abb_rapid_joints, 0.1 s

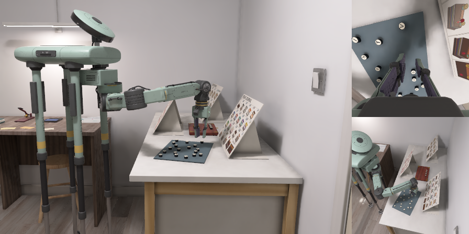R joints 50 98 -83 99 100 -96 -30, 738 5 80, 0 1 -100, 98 -18 0, 25. Torso joints 609. Base. Camera 1022 -1515 462, -26 95 -19, 96 27 1
MoveAbsJ [49.8,98.1,-82.6,98.8,99.5,-95.8,-29.8], vmax, fine, tool0;
g_MoveTo 24.9;
Set_torso [608.7];
Set_base [0.0,0.0,0.0];

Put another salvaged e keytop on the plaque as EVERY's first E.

MoveAbsJ [56.3,97.4,-82.8,98.0,98.4,-95.9,-33.3], vmax, fine, tool0;
